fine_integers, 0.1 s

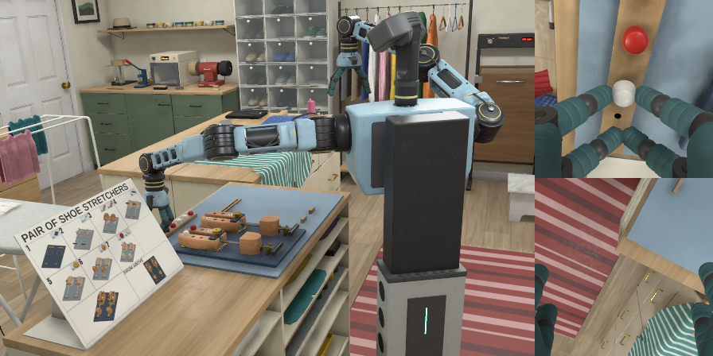R 464 59 1296, 1 1 -100, 0 100 1, 112, tips 19 -66 131, 19 66 131, -19 66 131, -19 -66 131. L 211 742 930, -13 4 -99, -31 -95 0, 14, tips 18 15 130, 19 -15 131, -19 -7 128, -19 6 128. Base. Camera -1408 498 1605, 95 -7 -31, -9 -99 -5
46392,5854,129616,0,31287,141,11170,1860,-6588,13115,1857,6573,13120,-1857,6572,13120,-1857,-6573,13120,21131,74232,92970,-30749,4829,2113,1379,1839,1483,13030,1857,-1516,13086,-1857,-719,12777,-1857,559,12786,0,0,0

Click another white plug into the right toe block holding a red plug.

46376,5816,129621,-2,31278,160,11170,1860,-6583,13117,1857,6567,13123,-1857,6567,13123,-1857,-6567,13123,20804,73480,97331,-30700,5096,2087,35,1840,662,12743,1857,-301,12583,-1857,-283,12585,-1857,123,12597,-15,-14,-1
